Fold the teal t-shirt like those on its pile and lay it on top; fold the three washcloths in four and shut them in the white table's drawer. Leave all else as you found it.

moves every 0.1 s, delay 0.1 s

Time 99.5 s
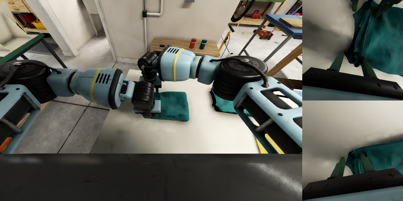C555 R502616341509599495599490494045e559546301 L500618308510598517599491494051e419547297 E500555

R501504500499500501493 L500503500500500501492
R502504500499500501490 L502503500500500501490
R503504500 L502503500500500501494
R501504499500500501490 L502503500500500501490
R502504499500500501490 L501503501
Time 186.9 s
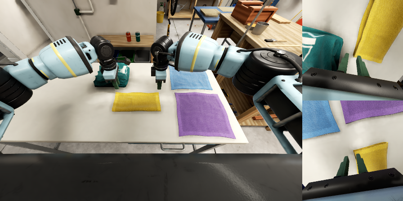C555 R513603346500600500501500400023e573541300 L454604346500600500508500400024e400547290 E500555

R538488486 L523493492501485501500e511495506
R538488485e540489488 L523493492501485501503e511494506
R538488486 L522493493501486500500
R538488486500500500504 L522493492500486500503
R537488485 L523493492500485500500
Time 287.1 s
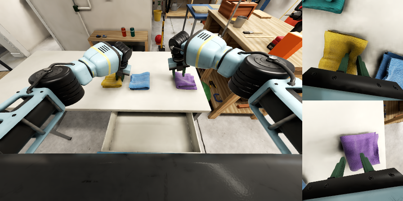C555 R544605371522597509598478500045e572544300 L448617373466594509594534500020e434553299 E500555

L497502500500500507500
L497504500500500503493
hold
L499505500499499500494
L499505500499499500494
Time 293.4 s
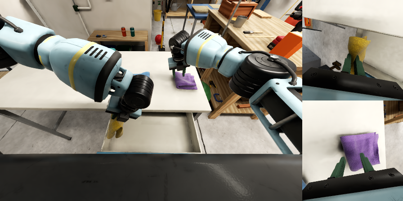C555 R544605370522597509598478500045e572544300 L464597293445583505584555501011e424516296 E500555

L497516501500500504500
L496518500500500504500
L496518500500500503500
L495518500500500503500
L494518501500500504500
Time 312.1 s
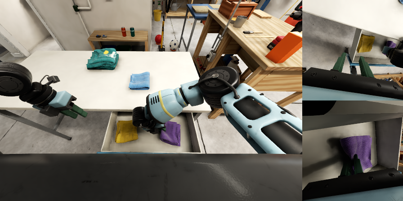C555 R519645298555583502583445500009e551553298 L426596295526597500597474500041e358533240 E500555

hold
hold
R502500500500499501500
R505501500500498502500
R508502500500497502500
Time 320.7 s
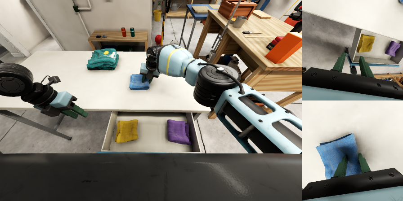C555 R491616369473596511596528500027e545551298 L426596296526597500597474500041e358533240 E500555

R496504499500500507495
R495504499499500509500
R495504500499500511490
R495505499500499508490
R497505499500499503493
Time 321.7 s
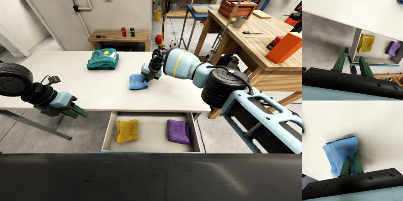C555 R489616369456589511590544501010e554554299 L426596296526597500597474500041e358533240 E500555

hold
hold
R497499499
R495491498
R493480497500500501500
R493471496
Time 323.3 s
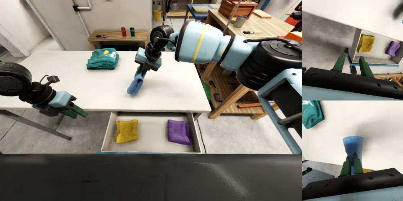C555 R485586350452588508588548501009e573535300 L426595295526597500597474500041e358533240 E500555

R502496466499500502500e522492495
R503497466499499503500e521493495
R503499467
R503500466499500502500
R502499466499500502500
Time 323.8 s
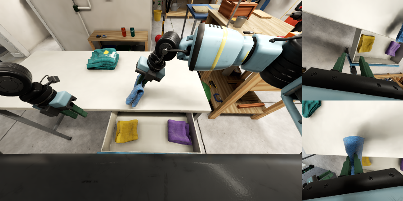C555 R486585331449586507586551501009e585532298 L426596295526597500597474500041e358533240 E500555

R503502466499499502500
R502503467499499502500
R502504467499500502500e510497496
R502505467499500503500e509497496
R502506467499499503500
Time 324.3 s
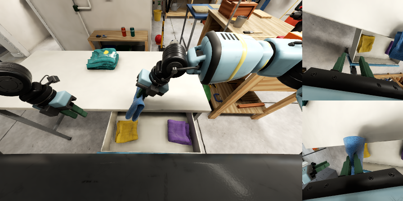C555 R488586313447584506585553500009e592530296 L426596295526597500597474500041e358533240 E500555

R502509468499499503500
R501513471500500504500
R501521477500500504500
R500528485499500503500
R500532493500500503500
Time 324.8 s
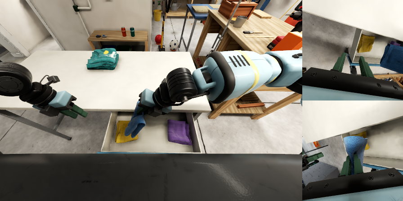C555 R489593297442581505581558500009e597534294 L426596295526597500597474500041e358533240 E500555

R500532497500500504500e503524498
R500526500500500504500
R500518500
R500510500500500501500
R500503500500500501500
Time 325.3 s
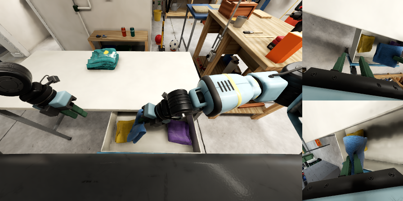C555 R489607295438578505578562500009e598545294 L426596295526597500597474500041e358533240 E500555

hold
hold
hold
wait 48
R500504501
R500509501
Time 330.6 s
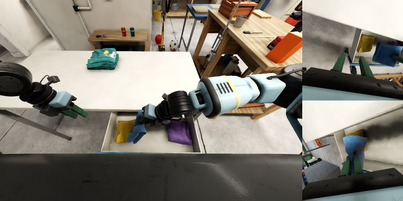C555 R489608295437578505578563500009e598546293 L426596295526597500597474500041e358533240 E500555

R500514501500500501500
R501516502500500502500
R502518503499499502500
R503518503499499502500
R506517502499499503500
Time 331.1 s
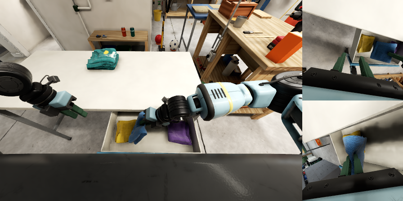C555 R489617296436577503577564500009e598551293 L426596295526597500597474500041e358533240 E500555

R508515502500500504500
R512512502499500504500
R514510502499499504500e512498494
R515509503
R516510502
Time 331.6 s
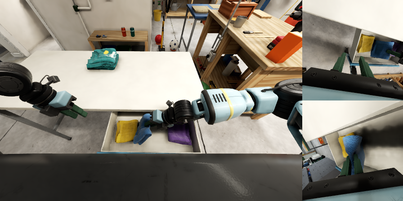C555 R495624297431572502572569500009e603555289 L426596295526597500597474500041e358533240 E500555

R516511501
R515511501
R515512502500500499500
R515513501500500498500
R514514501500500497500
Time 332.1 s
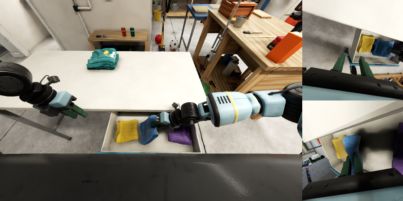C555 R504630298432573502573568500009e608555286 L426596295526597500597474500041e358533240 E500555

R513515501500500496500
R511516502500500494500
R510518502500500492500
R508520501500500491500e490501506
R506520500500500490500e488502507
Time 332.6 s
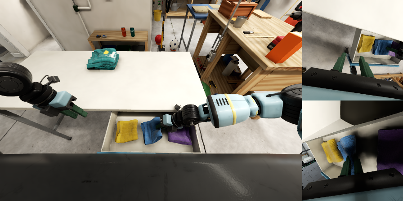C555 R510640299440580502580560500009e609556286 L426596295526597500597474500041e358533240 E500555

R504515501500500491500
R502511500500500493500
R501506500
hold
hold
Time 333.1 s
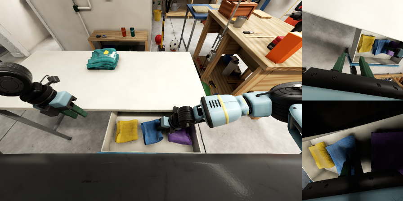C555 R512646299450586502586550501009e604557288 L426596295526597500597474500041e358533240 E500555

hold
R499501499499503498500
R497502499499506497500
R496503499500508496500
R496502499500508496510
R498502499500505494509
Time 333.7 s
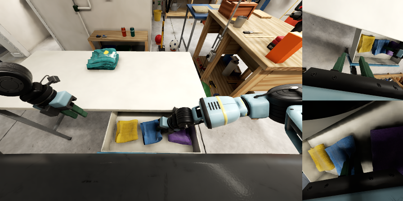C555 R511647299453588505588547494009e603560288 L426596295526597500597474500041e358533240 E500555

R501501499499502491516
R502500500499499488500
R502501500499498487519
R502501500499498488500
R502501500499498490510
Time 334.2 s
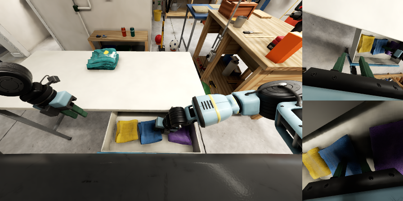C555 R511647298469595505595531490038e596559292 L426596295526597500597474500041e358533240 E500555

R502500500499498492500
R502500500499497494506
R502500501499497496500
R502499500500498497500
R501493500500499497500
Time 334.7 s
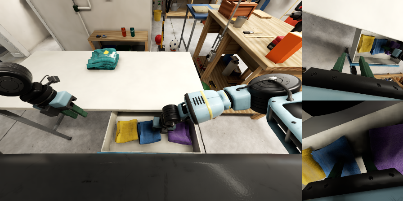C555 R512647298482598502598518494054e589556295 L426596295526597500597474500041e358533240 E500555

R500485499499499497500e497486504
R501475499499500498500e499479504
R502467498498500498500
R503464496498502498500
R504465494498504499495
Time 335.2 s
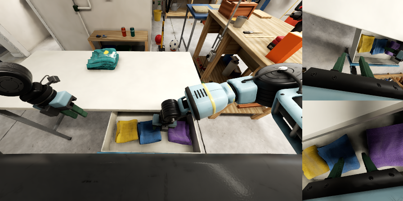C555 R513637298487599501599513495054e589548297 L426596295526597500597474500041e358533240 E500555

R507467492497508500500
R508468491497512500497
R509473490497513499500
R508477490497513499500
R507483493497510500500
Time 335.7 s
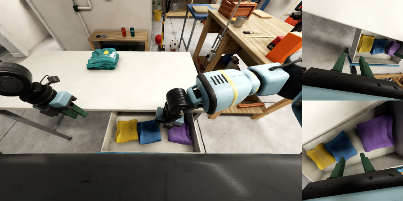C555 R516619293488599498597511478046e595538295 L426596295526597500597474500041e358533240 E500555

R505489495498507500500
R503495497499504500500
hold
hold
hold
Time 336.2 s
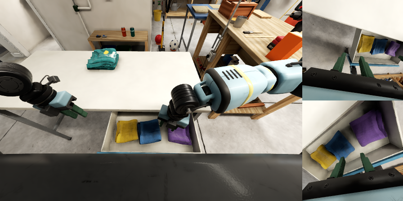C555 R519613291488599497594511466046e599535293 L426596295526597500597474500041e358533240 E500555

R499499497500503499497e498497501
R498499494499507499496e495496502
R496499490499512499500
R496499486499515498500
R495498485499516498500
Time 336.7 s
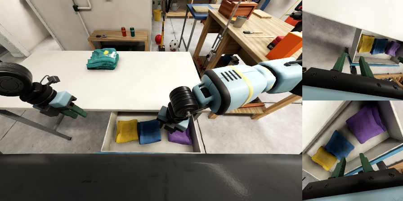C555 R518613288489599497590509457042e597534294 L426596295526597500597474500041e358533240 E500555

R495499485498516498497
R495500485498516498500
R495500485499516497500
R495500484499516497500
R495500484499517498496e488501504
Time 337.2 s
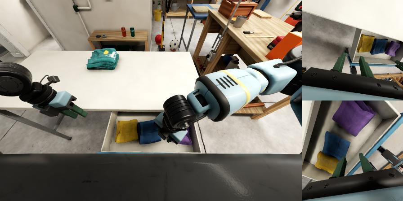C555 R515613280492600498573504431039e592536296 L426596295526597500597474500041e358533240 E500555

R495501484499517498500e487502504
R495501484499516498500e486504504
R495500484498516498500e488504504
R495499484498516498497
R496500485496516498500
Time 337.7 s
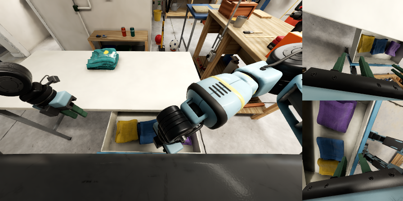C555 R512613270496600497545499411032e585537298 L426596295526597500597474500041e358533240 E500555

R496500486495515498500
R496501487494515497500
R496501487493515497497
R496501487492514497500
R495502485492513497500
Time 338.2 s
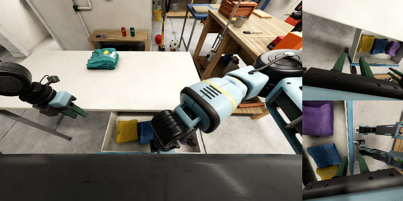C555 R510613262499599487517487402029e580541299 L426595295526597500597474500041e358533240 E500555

R493507481494511497500
R490512478497509498497e479513501
R489521479504505499500e471513502
R489529485511502500500
R489532490515500500500
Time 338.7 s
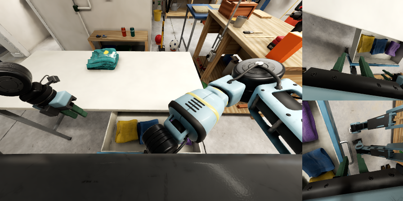C555 R505621252500599485500485401026e571548300 L426596295526597500597474500041e358533240 E500555

R490531495516500500500
R492527499516500500500
R494523501516500500500
R495516501513500500500
R497510501510500500500
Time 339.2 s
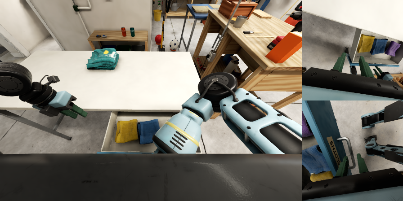C555 R501636250500599514500514401026e552558298 L426596295526597500597474500041e358533240 E500555

R499505501
hold
hold
hold
R500507503502499500500
R500515506504499500500e494504497
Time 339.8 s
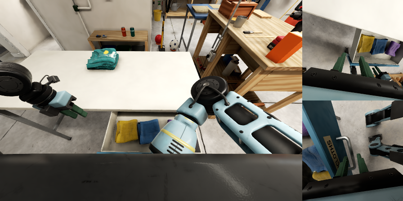C555 R500638251500598520500520402026e547560296 L426596295526597500597474500041e358533240 E500555

R500519507505500500500
R500518506506500500500
R500511503
hold
hold
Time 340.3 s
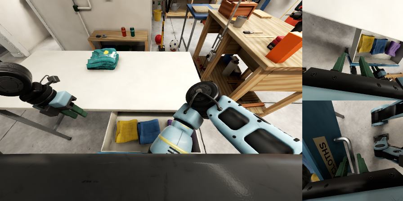C555 R500646253500596528501528404026e544564294 L426596295526597500597474500041e358533240 E500555

R500500500500500500473
hold
hold
hold
R500499501500500500500
hold
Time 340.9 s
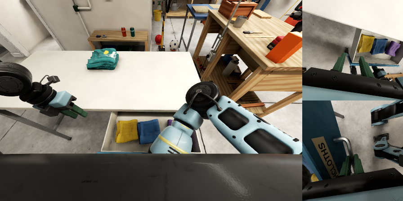C555 R500646253500596528500528404012e544564294 L426596295526597500597474500041e358533240 E500555

hold
R500499505501499500500
R500499509503499500500e506504500
R500499515504499500500e512507500
R500499521506499500500e510501502
R501499528508499500500
R501499531509499500500
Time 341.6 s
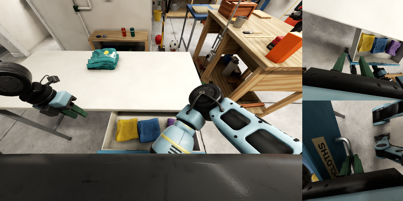C555 R500646256500595530500530405012e548567295 L426595296526597501597474500041e358533240 E500555

R501499534509499500500
R501499536510499500500
R501499539511499500500
R501500540511499500500
R501500540512499500500
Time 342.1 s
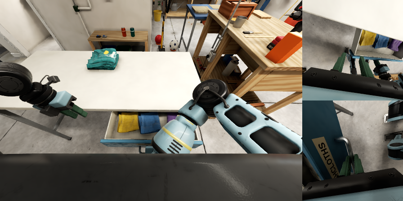C555 R500646268500592539500539408012e550563296 L426596296526597500597474500041e358533240 E500555

R501500539512499500500e499489503
R501499540512499499500
R501499541512499499500
R501499540512499500500
R500499540512499500500
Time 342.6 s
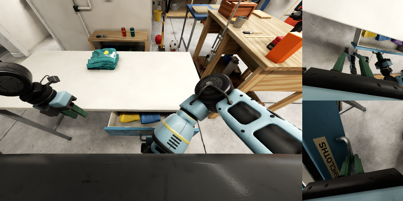C555 R501645286500584555500555416012e551559298 L426596295526597500597474500041e358533240 E500555

R500499539512499500500
R500499538512499500500
R500498537511499500500
R500498536510499500500e497495501
R500498533509499500500
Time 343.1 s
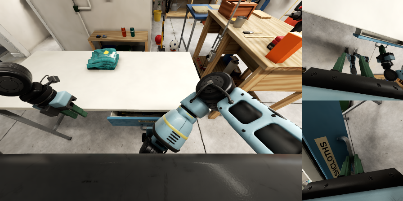C555 R501645301500574567499567426012e551557298 L426596295526597500597474500041e358533240 E500555

R500498530507499499500
R500498527
R500498525504499500500
R500499522504499500500
R500499519
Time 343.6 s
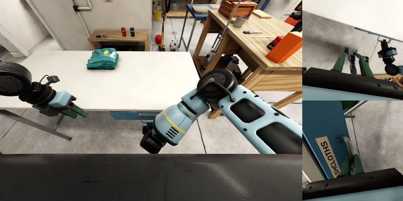C555 R501645311500570572500572430012e552555298 L426595295526597500597474500041e358533240 E500555

hold
hold
hold
R500499513
R500499515
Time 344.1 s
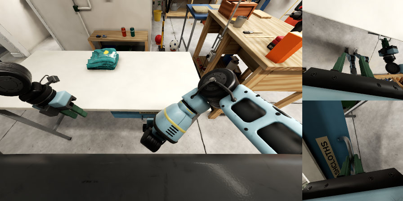C555 R501645314500569572500572431012e552555299 L426595295526597500597474500041e358533240 E500555

R500499517
R500499516
hold
hold
hold
R500499508503499500510
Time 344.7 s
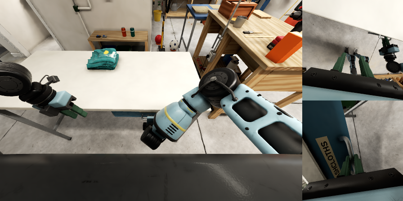C555 R501645316500569572500572431012e553554299 L426595295526597500597474500041e358533240 E500555

R500499504503499500514
R500500498
R500499494
R500494491
R500490488
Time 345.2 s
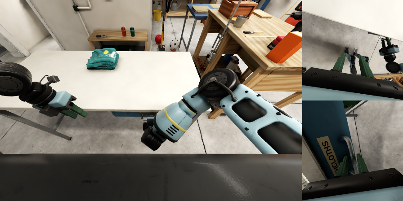C555 R501644316499567574500574433026e553555298 L426595295526597500597474500041e358533240 E500555

R499487486
R500485484499500500510e497490501
R504479479497500500500
R509474476494500500515
R517473479491501500500
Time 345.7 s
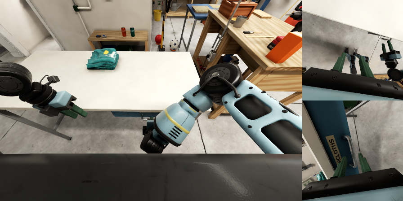C555 R502637307499569573501573431036e553550299 L426596295526597500597474500041e358533240 E500555

R523473484490501499509
R528473489490500499500
R530473493490500500507e540466499
R531474496490500500500e542465495
R531475497490500500505e545465491
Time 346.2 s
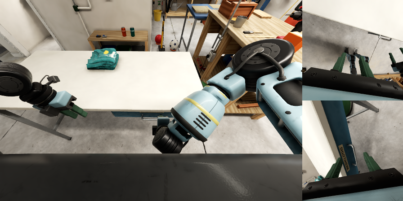C555 R515621299500581559501559419065e569535301 L426596295526597500597474500041e358533240 E500555

R533476498490501500500
R534477498491501500503
R535479498491500500500
R536480498491500500503e553482471
R537482498491500500500e557496466
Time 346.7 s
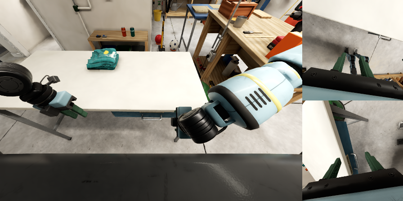C555 R533608298499590544500544410073e596518292 L426596295526597500597474500041e358533240 E500555

R537484498492500499500e556503464
R538485498492500499500e550507461
R539487498492500500503e545506457
R540489498493500500500e541509455
R538490498494500500500e535517457
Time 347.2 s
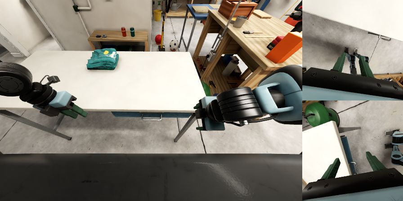C555 R554599297499596529500529404079e625519271 L426596295526597500597474500041e358533240 E500555

R531492499495500500500
R523496499496500499500
R512498500
hold
hold
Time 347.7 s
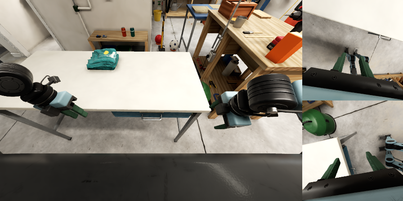C555 R568596296500598521501521402079e638525255 L426596296526597500597474500041e358533240 E500555

R500500500
hold
hold
hold
hold
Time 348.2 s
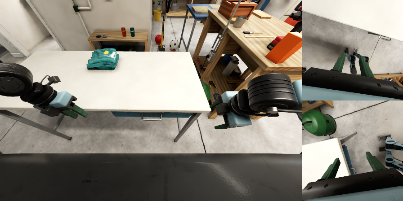C555 R569596296500598521501521402079e638525255 L426596296526597500597474500041e358533240 E500555

hold
hold
hold
hold
hold
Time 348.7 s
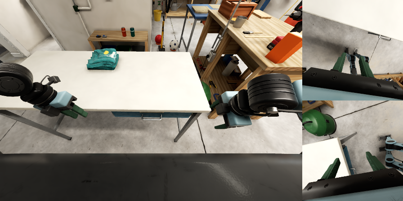C555 R569596296500598521501521402079e638525255 L426596296526597500597474500041e358533240 E500555

done
